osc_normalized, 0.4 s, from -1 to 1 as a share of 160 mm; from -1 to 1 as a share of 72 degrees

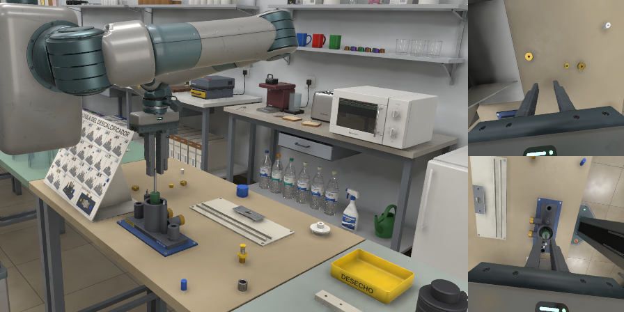R 361 -32 195, 0 0 -100, -100 0 0, 20. L 537 221 101, 0 0 -100, 100 1 0, 39. Base. Camera -276 -1027 590, 66 70 -28, 74 -67 5

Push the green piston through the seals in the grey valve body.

[0.002, -0.004, 0.094, 0.000, 0.000, 0.000, 0.69, 0.000, 0.000, 0.000, 0.000, 0.000, 0.000, 0.38, 0.000, 0.000, 0.000]
